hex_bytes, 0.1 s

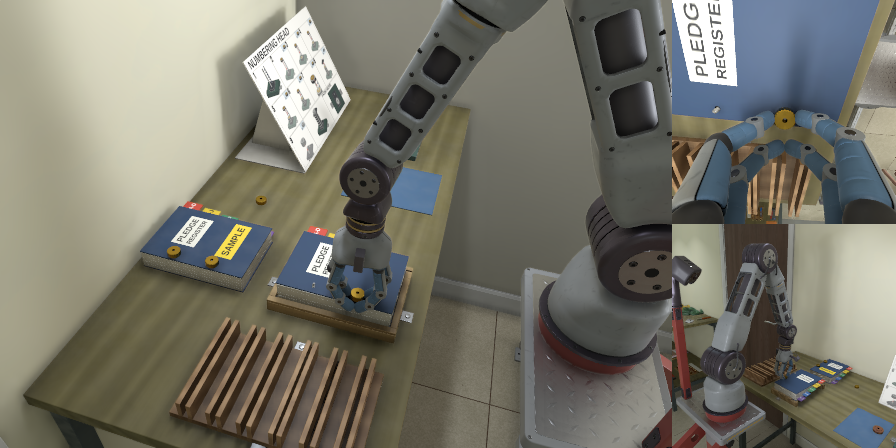R 66 665 594, -2 100 -6, 99 1 -16, 21, tips 18 -17 147, 18 20 147, -18 7 144, -18 -7 144. Base. Camera 747, 3 65 76, 100 -5 0

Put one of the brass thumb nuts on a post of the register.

7FB8097F67FA8007B2D5E8007F17FB80080080080080F7F8800800800800800800
